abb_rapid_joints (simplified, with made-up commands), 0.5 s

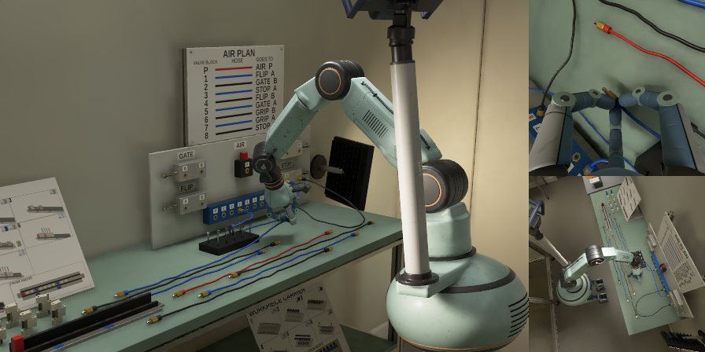R joints -1 37 95 138 -49 124, 519 -115 54, 1 -50 -87, 3 87 -50, 9, tips 0 -12 129, 12 5 132, -12 4 132. Torso joints 275. Base. Camera -790 1548 659, 63 -74 -21, -76 -65 1
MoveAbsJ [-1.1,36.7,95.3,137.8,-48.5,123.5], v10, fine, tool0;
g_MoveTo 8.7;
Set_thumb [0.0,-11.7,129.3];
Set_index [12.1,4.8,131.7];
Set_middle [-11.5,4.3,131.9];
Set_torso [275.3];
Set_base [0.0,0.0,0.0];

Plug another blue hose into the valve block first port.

MoveAbsJ [1.9,22.5,108.1,137.0,-26.0,109.8], v150, fine, tool0;
g_MoveTo 0.0;
Set_thumb [0.0,-7.9,127.1];
Set_index [0.1,-0.3,123.6];
Set_middle [0.4,0.3,122.8];
Set_base [0.1,0.0,0.0];
